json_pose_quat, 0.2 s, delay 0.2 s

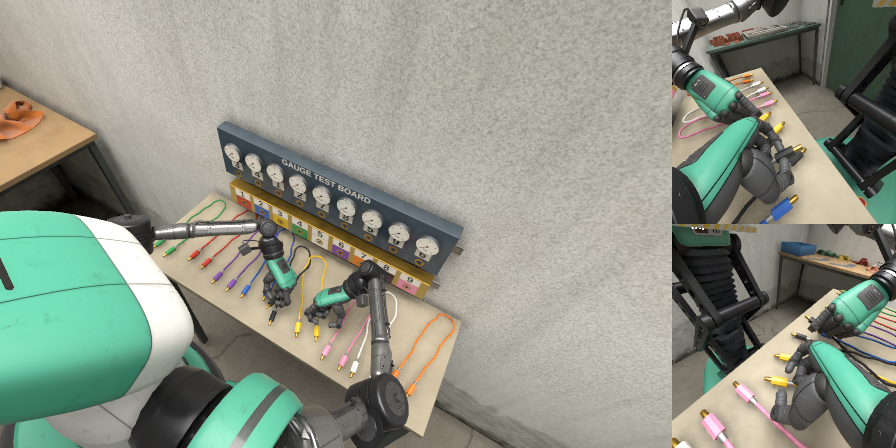R 384 -144 38, -46 -14 -88, -29 96 0, 15, tips 17 26 107, 17 68 107, 6 43 74, -10 40 66, -22 39 60. L 368 16 50, -46 6 -89, 12 99 1, 1, tips 18 -37 106, 18 -61 108, 6 -45 63, -11 -43 56, -22 -42 51. Base. Camera 28 -289 967, 59 24 -77, 48 -88 8
{"right": {"position": [0.384, -0.144, 0.038], "rotation": [0.243, 0.145, -0.959, 0.036], "gripper": 0.015, "thumb": [0.017, 0.026, 0.107], "index": [0.017, 0.068, 0.107], "middle": [0.006, 0.043, 0.074], "ring": [-0.010, 0.040, 0.066], "little": [-0.022, 0.039, 0.060]}, "left": {"position": [0.368, 0.016, 0.050], "rotation": [0.239, -0.058, -0.969, -0.018], "gripper": 0.001, "thumb": [0.018, -0.037, 0.106], "index": [0.018, -0.061, 0.108], "middle": [0.006, -0.045, 0.063], "ring": [-0.011, -0.043, 0.056], "little": [-0.022, -0.042, 0.051]}, "base": [0.000, 0.000, 0.000]}

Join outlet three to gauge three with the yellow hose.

{"right": {"position": [0.377, -0.136, 0.023], "rotation": [0.238, 0.215, -0.946, 0.052], "thumb": [0.016, 0.025, 0.106], "middle": [0.006, 0.044, 0.074], "ring": [-0.010, 0.041, 0.066], "little": [-0.021, 0.039, 0.060]}, "left": {"gripper": 0.000, "thumb": [0.020, -0.057, 0.092], "index": [0.022, -0.040, 0.094], "little": [-0.021, -0.041, 0.051]}}
